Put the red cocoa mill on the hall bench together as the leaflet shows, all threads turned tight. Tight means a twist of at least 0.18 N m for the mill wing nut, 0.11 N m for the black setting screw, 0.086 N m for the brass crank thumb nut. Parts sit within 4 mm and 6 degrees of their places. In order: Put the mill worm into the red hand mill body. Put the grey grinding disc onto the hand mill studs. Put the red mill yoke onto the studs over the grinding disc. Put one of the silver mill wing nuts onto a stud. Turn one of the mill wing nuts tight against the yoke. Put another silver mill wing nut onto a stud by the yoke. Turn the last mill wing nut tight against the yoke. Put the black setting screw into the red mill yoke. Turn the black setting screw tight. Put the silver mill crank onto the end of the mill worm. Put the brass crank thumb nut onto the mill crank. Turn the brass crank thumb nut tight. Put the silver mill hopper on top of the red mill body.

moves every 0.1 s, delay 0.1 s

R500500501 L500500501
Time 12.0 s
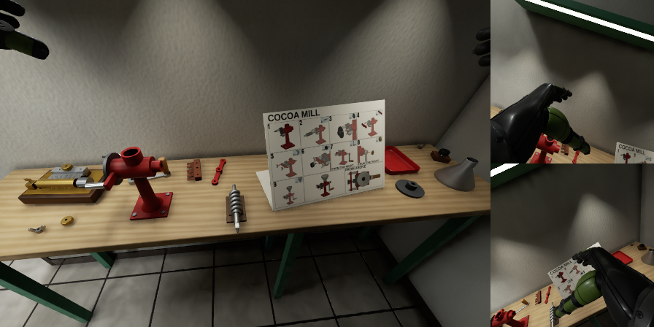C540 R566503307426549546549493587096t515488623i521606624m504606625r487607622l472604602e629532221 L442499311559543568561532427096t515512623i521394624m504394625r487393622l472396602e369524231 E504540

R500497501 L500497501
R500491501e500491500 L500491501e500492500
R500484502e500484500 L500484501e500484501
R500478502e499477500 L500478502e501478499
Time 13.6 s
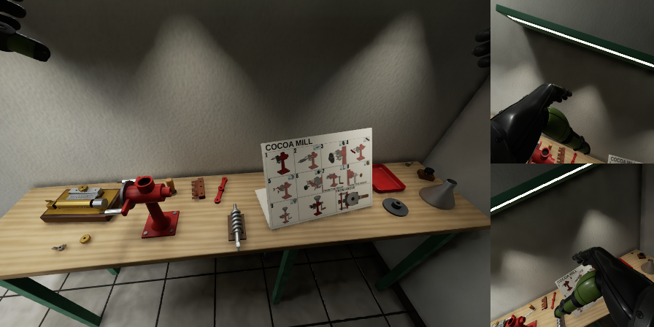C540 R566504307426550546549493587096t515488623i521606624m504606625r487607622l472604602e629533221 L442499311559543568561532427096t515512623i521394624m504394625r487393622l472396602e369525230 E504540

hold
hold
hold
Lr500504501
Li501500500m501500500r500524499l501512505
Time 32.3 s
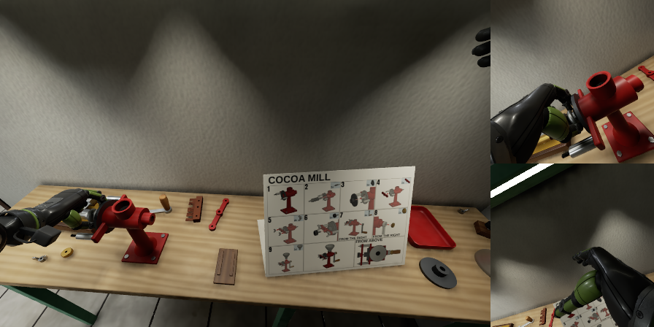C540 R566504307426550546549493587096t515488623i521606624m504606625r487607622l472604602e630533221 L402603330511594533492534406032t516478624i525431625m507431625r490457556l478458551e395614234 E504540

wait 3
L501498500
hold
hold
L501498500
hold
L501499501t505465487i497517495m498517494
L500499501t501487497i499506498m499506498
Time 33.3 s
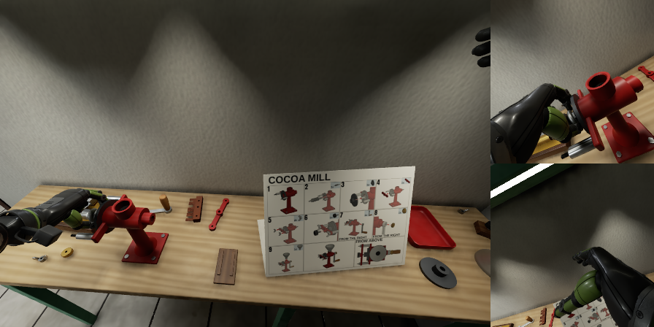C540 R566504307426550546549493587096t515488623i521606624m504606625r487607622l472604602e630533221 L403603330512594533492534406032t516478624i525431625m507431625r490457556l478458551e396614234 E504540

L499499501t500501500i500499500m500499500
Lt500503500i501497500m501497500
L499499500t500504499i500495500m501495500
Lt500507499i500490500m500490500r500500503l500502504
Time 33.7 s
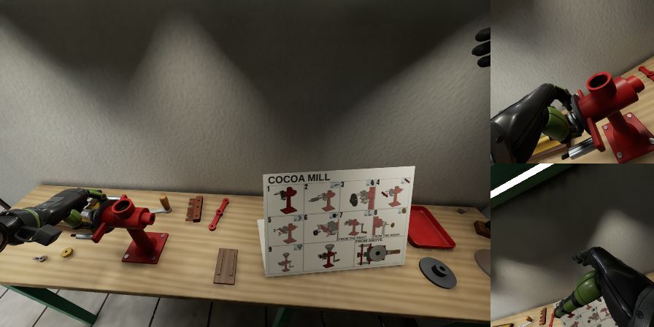C540 R566504307426549546549493587096t515488623i521606624m504606625r487607622l472604602e629533221 L402602330512594533492534406037t516481624i525429625m507429625r490457556l478458551e395614234 E504540

L498500500t500505500i499494500m499495500r500501504l500501503
L492500501t499502501i499497500r500502507l501502506
L484500501t499498501r500501504l501500503
L474500502r500500504l500500503
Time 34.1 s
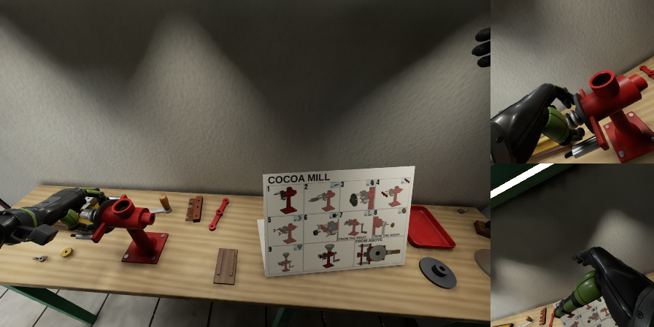C540 R566504307426549546549493587096t515488623i521606624m504606625r487607622l472604602e629533221 L400602331512594533492534406049t515486624i524422625m507422625r490459561l478460555e395614234 E504540

L467500502t500498500r500500502l500500502
L464500502r500500502
L466500502502500500500r500500502
L478504498509500500500r500500502l501500501
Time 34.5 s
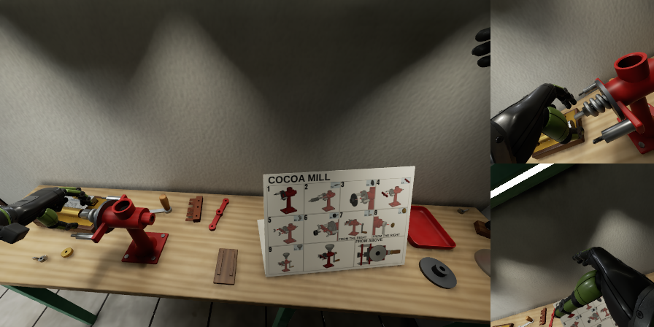C540 R567504307426549546549493587096t515488623i521606624m504606625r487607622l472604602e630533221 L386603332512594533492534406046t515484625i524422625m507423625r490459564l478460558e391611234 E504540

L489510493516499501500r500501501
L496513489520498502500r500501501
L498513489522498502500l500501501e546527485
L498514490522499502500e547523490
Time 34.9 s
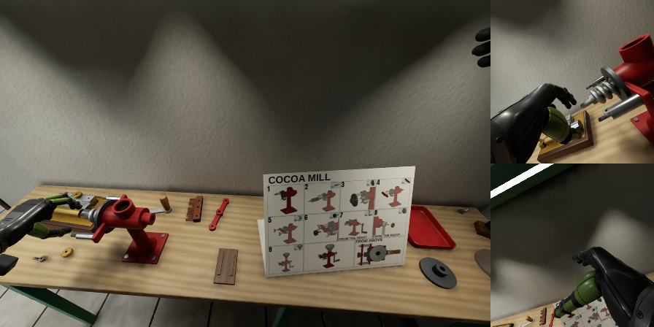C540 R566504307426549546549493587096t515488623i521606624m504606625r487607622l472604602e630533221 L380606330510582556493556418046t515484625i524422625m507423625r490460566l479460559e401618229 E504540

L499514491520499502500
L503509494514499501500
L506505496508499501500
L505502499
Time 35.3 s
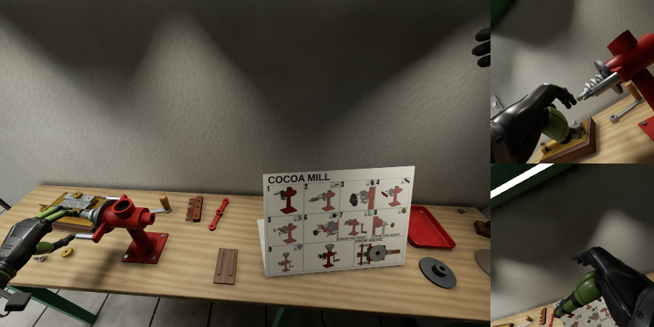C540 R566504307426549546549493587096t515488623i521606624m504606625r487607622l472604602e629533221 L380610327508565575494576435046t515484625i524422625m507423625r490460566l478461560e419626225 E504540

L502501500
hold
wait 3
L500501501
hold
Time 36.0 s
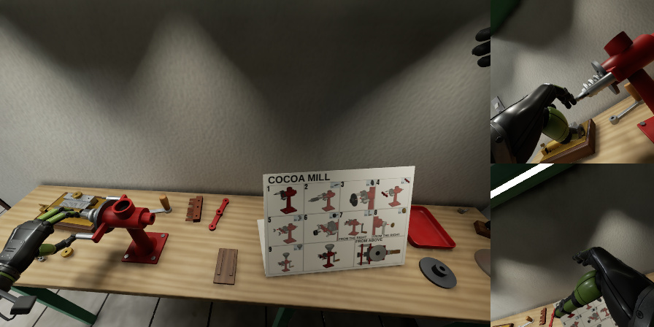C540 R566504307426549546549493587096t515488623i521606624m504606625r487607622l472604602e629533221 L381610327507564576494577436046t515484625i524422625m507423625r490460566l478461560e422626225 E504540

hold
hold
L501499500
L503499500
L504500500
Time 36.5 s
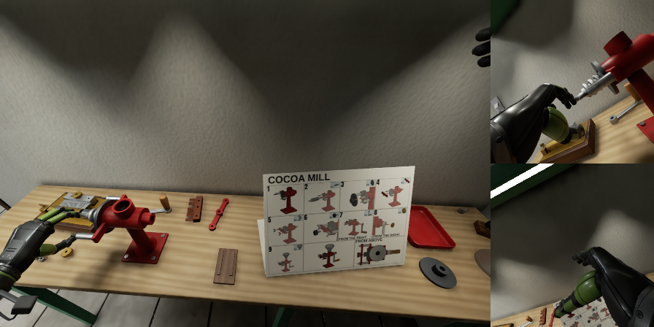C540 R566504307426549546549493587096t515488623i521606624m504606625r487607622l472604602e629533221 L382610327507564576494577436046t515484625i524422625m507423625r490460566l478461560e422626225 E504540

L505500500
L506500500
L507500500
L507500500e501499494
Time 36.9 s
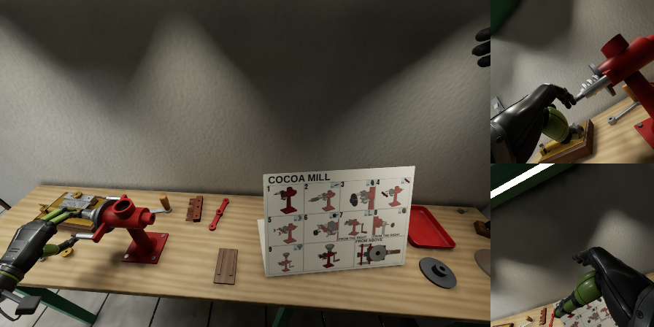C540 R566504307426549546549493587096t515488623i521606624m504606625r487607622l472604602e630533221 L384611327507564576494577436046t515484625i523422625m507423625r490460566l478461560e423627224 E504540

L507500501i501501500e498498492
L507500501e498498492
L508500500e499498492
L508500501e499498492
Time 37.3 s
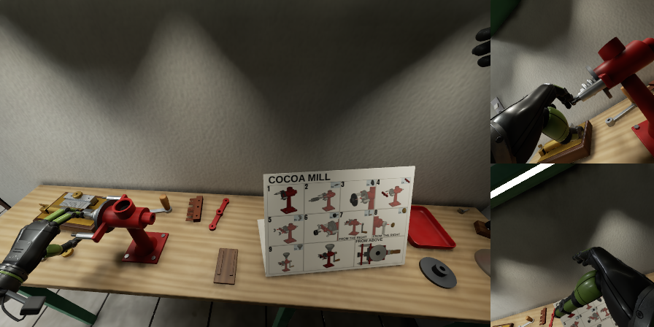C540 R566504307426549546549493587096t515488623i521606624m504606625r487607622l472604602e630533221 L386610326507564576495577436046t515484625i523422625m507423625r490460566l478461560e423626222 E504540

L508500501i502501500e499498493
L507500501e498497493
L506500500e498497492
L506499500e498497493
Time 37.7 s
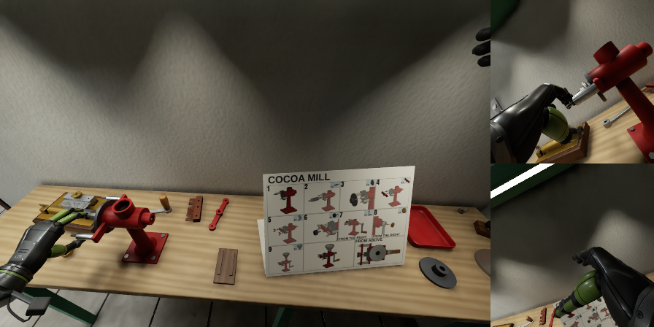C540 R566504307426549546549493587096t515488623i521606624m504606625r487607622l472604602e629533221 L389611326508564576494577436046t515484625i524423625m507423625r490460566l478461560e423625218 E504540

L506499500e498498493
L506499501e498498493
L506500500e498497493
L506500500e498497493
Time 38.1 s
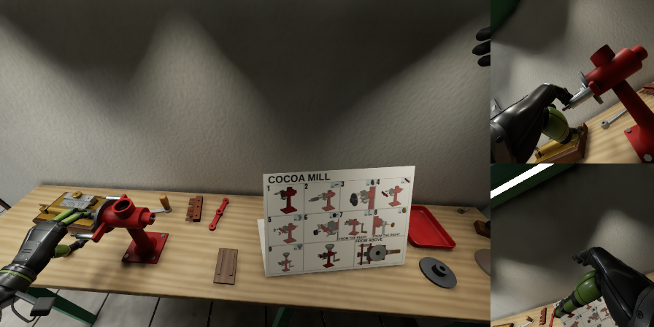C540 R566504307426549546549493587096t515488623i521606624m504606625r487607622l472604602e629533221 L391610326508564576494577436046t515484625i524424625m507423625r490460566l478461560e422624215 E504540

L506500500e498497493
L506499501e498497494
L506499501501501501500i501499501e498497494
L506499500e498497493
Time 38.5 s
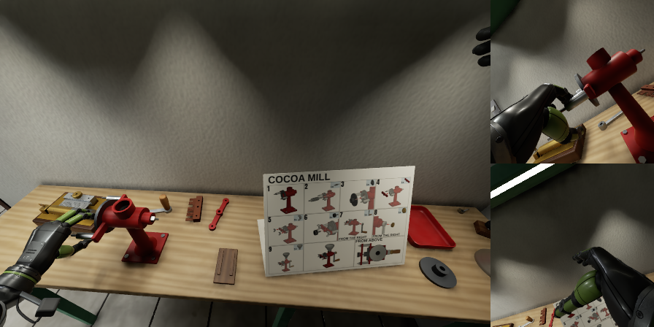C540 R566504307426549546549493587096t515488623i521606624m504606625r487607622l472604602e629533221 L394610326508564576494577436046t515484625i524424625m507423625r490460566l478461560e421623212 E504540

L506500500e497496493
L506499500e497496494
L506499500i500499499e498497495
L505500500i500499499e500498496
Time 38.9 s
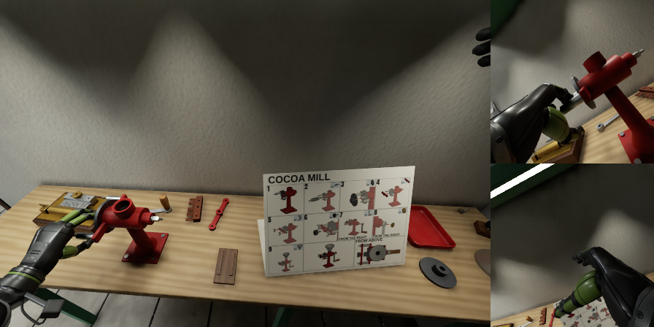C540 R566504307426549546549493587096t515488623i521606624m504606625r487607622l472604602e630533221 L396610325508564577494577437046t515484625i524423626m507423625r490460566l478461560e420621209 E504540

L505500501
L505499501
L504499501i502499500
Li503499500
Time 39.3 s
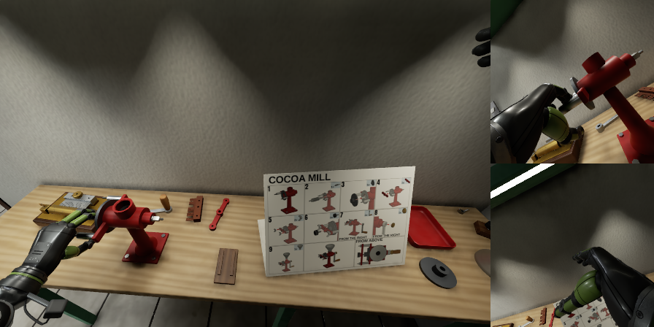C540 R566504307426550546549493587096t515488623i521606624m504606625r487607622l472604602e630533221 L397611325508564577494577437046t515484625i523423625m507423625r490460566l478461560e421621208 E504540

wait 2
R503501502500500499500 Li503499501
R508505505501501497500
R515510509501502495500 Li504499501
R520515512502503492500e503513502 Li504500500
R524521515502503489500e503515501
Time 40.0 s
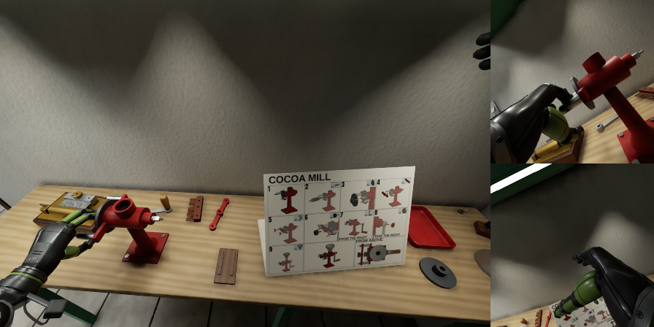C540 R570506308429552547550490586096t515488623i521606624m504606625r487607622l472604602e631535222 L397611325508564577494577437046t515484625i523422626m507423625r490460566l479461560e421621209 E504540

R526526517502502486500e503517503
R527530519501502484500e503519508
R526533520501502482500e504522512
R523535522501501480500e502523514
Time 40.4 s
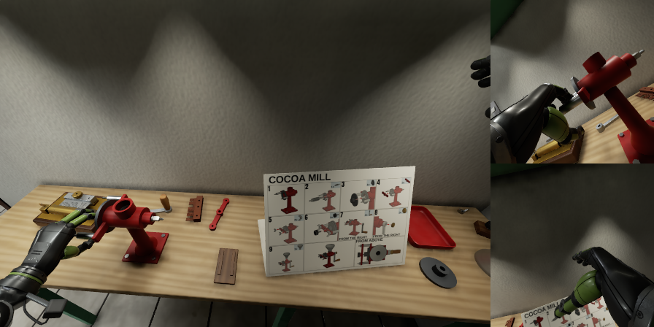C540 R582519316445566551549476584096t515488623i521606624m504606625r487607622l472604602e632545225 L397610325508563577495577437046t515484625i524423626m507423625r490460566l478461560e421621208 E504540

R518535522500499478500e501520516 Le500499499
R513536522499498477500e501519520
R508533522499497477500e500517522
R504531521499496477500e498515522
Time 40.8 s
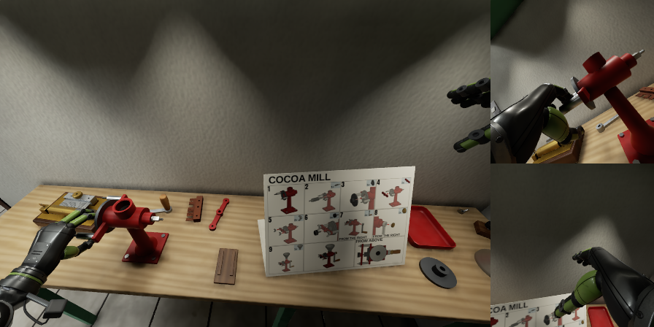C540 R589533324466579551539463584096t515488623i521606624m504606625r487607622l472604602e633552231 L397611325508563577495577437046t515484625i524423626m507423625r490460566l478461560e420621208 E504540

R500526519499495478500e498512521
R498521517499495480500e498510519
R497517514500496482500e497506517
R496512511500496486500e497505515 Li503498500
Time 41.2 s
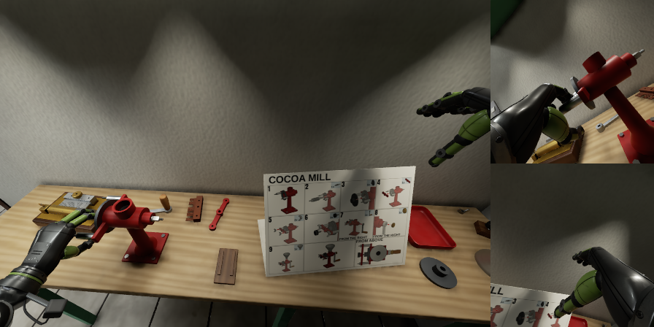C540 R590545333490588547520455587096t515488623i521606624m504606625r487607622l472604602e632558240 L397610325508564577495577437046t515484625i524423626m507423625r490460566l479461560e420620208 E504540

R497508508500497490500e497503512 Li503498499
R499505505500498493500e499501506
Re499500503
hold
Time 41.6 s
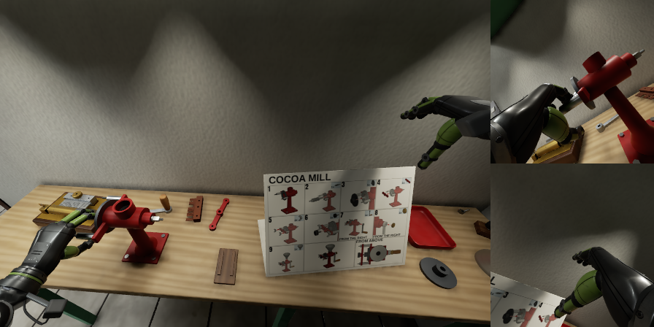C540 R589549336504588547508453588096t515488623i521606624m504606625r487607622l472604602e631559245 L397611325508564577495577437046t515484625i524423625m507423625r490460566l479461560e420620208 E504540

Li503498501
hold
hold
hold
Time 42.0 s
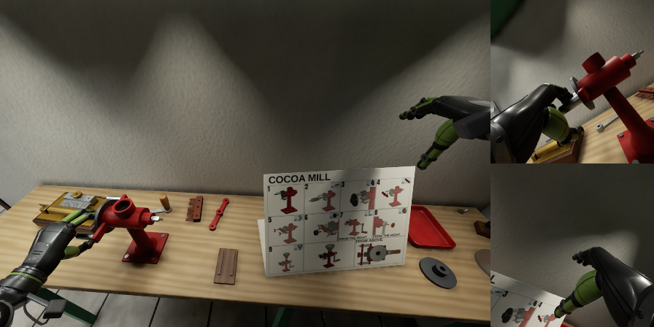C540 R589549336504588547507453588096t515488623i521606624m504606625r487607622l472604602e631559246 L397611325508564577494577437046t515484625i524422625m507423625r490460566l479461560e420620208 E504540

R502500500 Li502499500
R503500500
hold
hold
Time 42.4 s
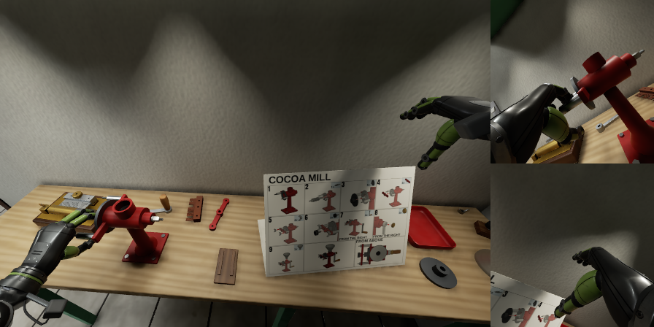C540 R589549336504588547507453588096t515488623i521606624m504606625r487607622l472604602e631559245 L397611325508564577495577437046t515484625i524423625m507423625r490460566l479461560e420620208 E504540

R502500501
Re498506505
Re495516512 Li502499501
Re492523517
Re490525519
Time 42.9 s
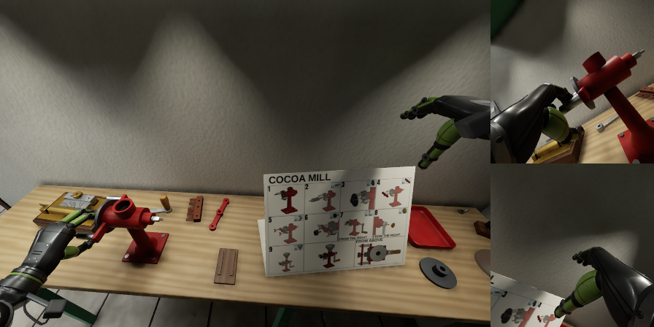C540 R590549337504588547507453588096t515488623i521606624m504606625r487607622l472604602e630562247 L397611325508564577495577437046t515484625i524423625m507423625r490460566l479461560e420620208 E504540

Re487527522 Li503499500
R501500500e483528526
R501499501e480528528
Re478526527
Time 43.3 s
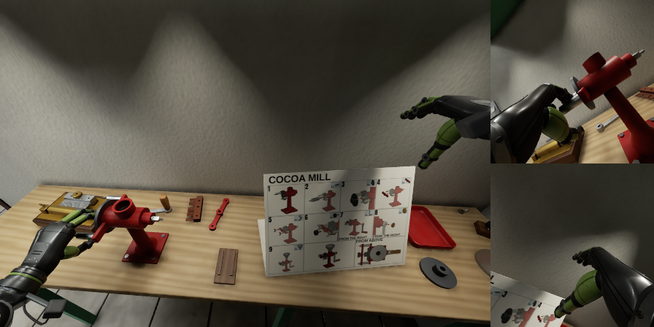C540 R589549336504588547507453588096t515488623i521606624m504606625r487607622l472604602e622577260 L397610325508563577495577437046t515484625i523423626m507423625r490460566l479461560e420620208 E504540

Re475524528
R502500500500500499500e473521528
Re478515521
L505500500499501501500
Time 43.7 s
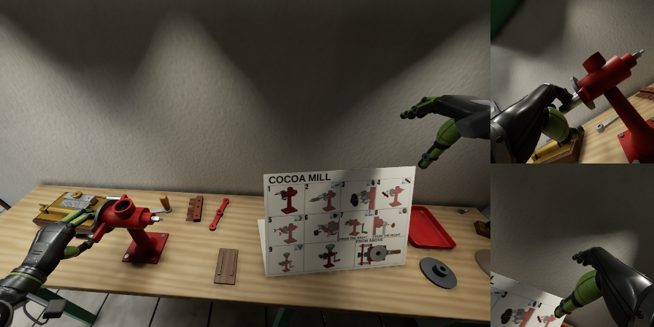C540 R590549337504588547507453588096t515488623i521606624m504606625r487607622l472604602e614585269 L397610325508563577495577437046t515484625i523423626m507423625r490460566l479461560e420620208 E504540

L505500500
hold
Li504499500
hold
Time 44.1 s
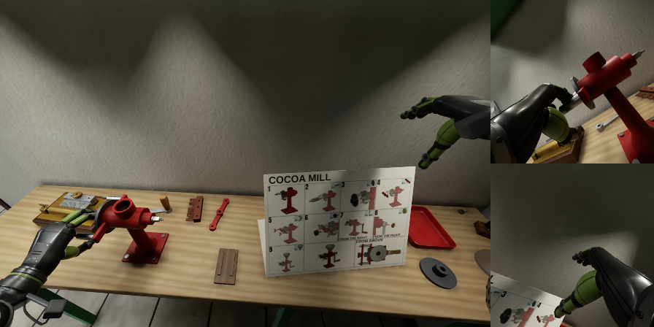C540 R590549337504588547507453588096t515488623i521606624m504606625r487607622l472604602e611586271 L397611325508564577495577436046t515484625i523422626m507423625r490460566l479461560e420620208 E504540

hold
Li503500500
hold
hold
hold
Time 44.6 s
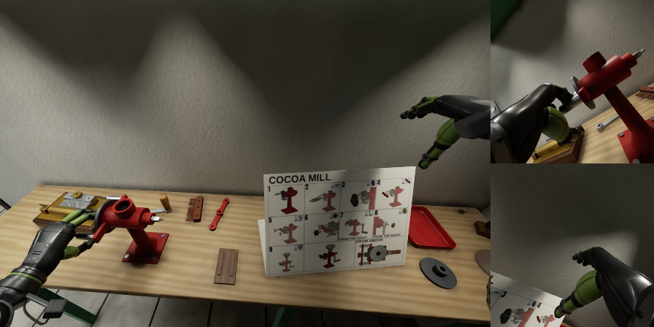C540 R590549337504588547507453588096t515488623i521606624m504606625r487607622l472604602e611586271 L397611325508564577495577436046t515484625i524422625m507423625r490460566l479461560e421620208 E504540

hold
hold
L492499502
L481497504501503501500
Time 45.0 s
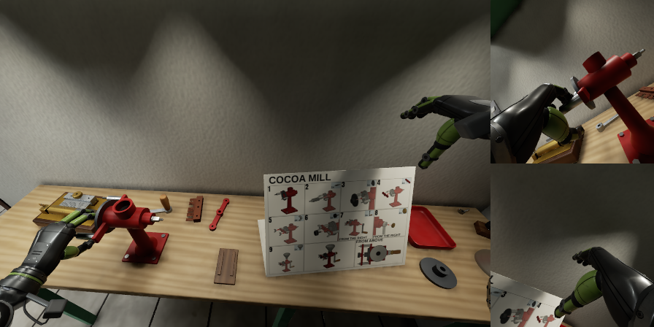C540 R590549337504588547507453588096t515488623i521606624m504606625r487607622l472604602e611586271 L397611325508564576495577436046t515484625i524422625m507423625r490460566l479461560e420620208 E504540

L481488513503505503500i500500499
L489479522504508504500i498500500
L501472528505511505500i497500500
L513469531505512505500
